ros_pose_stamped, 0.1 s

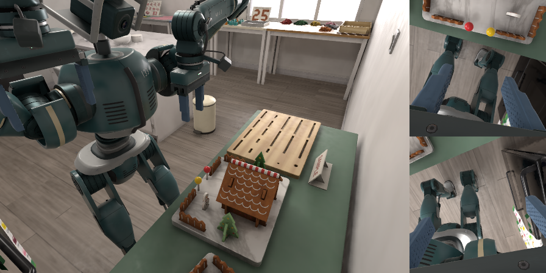R 270 -239 393, 0 0 -100, 0 -100 0, 110. L 316 55 283, 0 0 -100, 18 -98 0, 60. Base. Camera 700 -355 573, -54 64 -55, 77 64 -1
right_pose: {position: {x: 0.2696, y: -0.2393, z: 0.3927}, orientation: {x: -1.000, y: 0.000, z: 0.000, w: 0.000}}
right_gripper: {position: 0.1100}
left_pose: {position: {x: 0.3162, y: 0.0550, z: 0.2827}, orientation: {x: 0.996, y: 0.091, z: 0.002, w: 0.001}}
left_gripper: {position: 0.0602}
base: {forward: 0.0000, left: 0.0000, turn_left: 0.000}

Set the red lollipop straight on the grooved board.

finished: true
